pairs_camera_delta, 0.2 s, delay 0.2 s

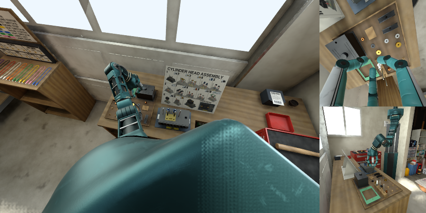R -170 -94 819, 0 48 88, -93 33 -18, 27, tips 0 -22 152, 19 11 152, -19 11 153. Base. Head -39 61. Camera 1712, 0 -48 -88

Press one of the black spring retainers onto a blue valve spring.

position x=+0 y=+20 z=+36 grip=+1 thumb thumb_x=+0 thumb_y=+0 thumb_z=+0 index index_x=-1 index_y=+0 index_z=+0 middle middle_x=+1 middle_y=+0 middle_z=+0 | base forward=+0 left=+0 turn_left=+0.0
